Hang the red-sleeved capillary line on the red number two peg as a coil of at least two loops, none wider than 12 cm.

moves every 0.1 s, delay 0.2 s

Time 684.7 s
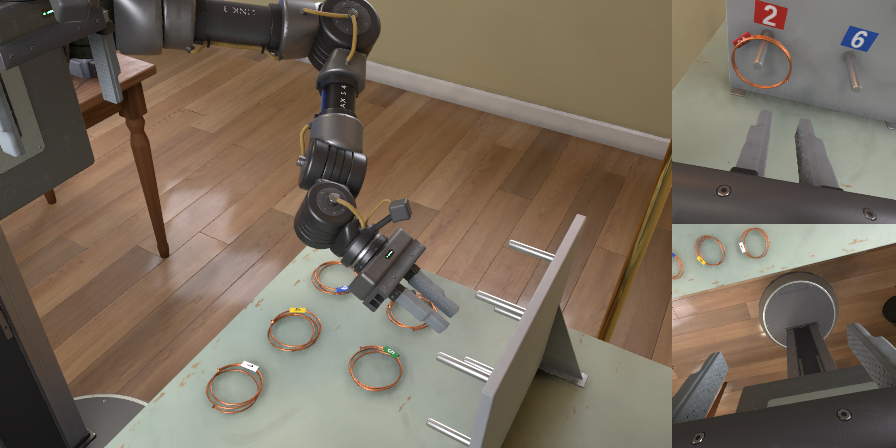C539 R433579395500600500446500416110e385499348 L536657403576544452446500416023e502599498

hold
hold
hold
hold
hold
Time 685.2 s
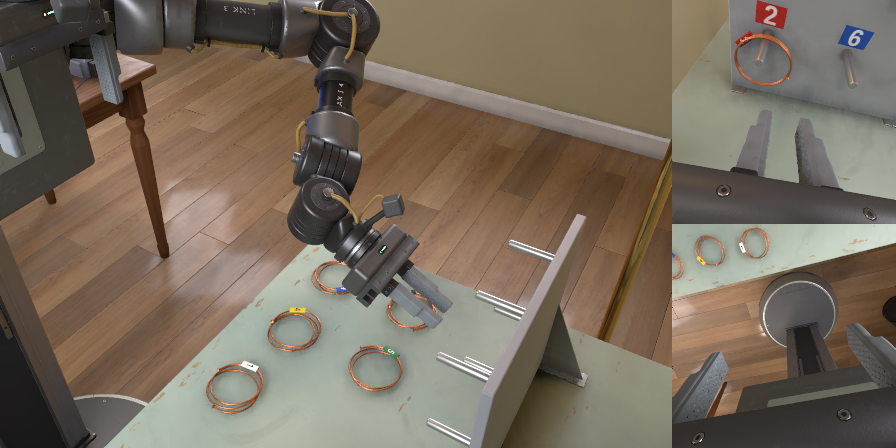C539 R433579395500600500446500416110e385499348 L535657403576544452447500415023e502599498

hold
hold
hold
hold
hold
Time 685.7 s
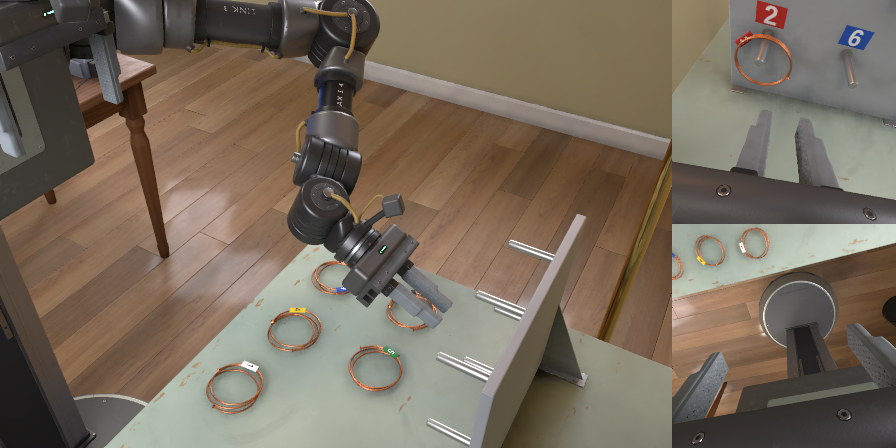C539 R433579395500600500446500416110e385499348 L535657403576544452447500415023e502599498

hold
hold
hold
hold
hold
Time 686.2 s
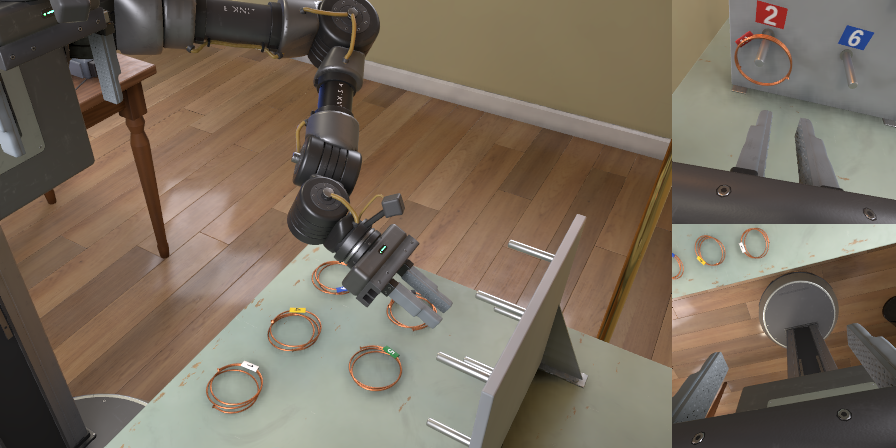C539 R433579395500600500446500416110e385499348 L535657403576544452447500415023e502599498

done
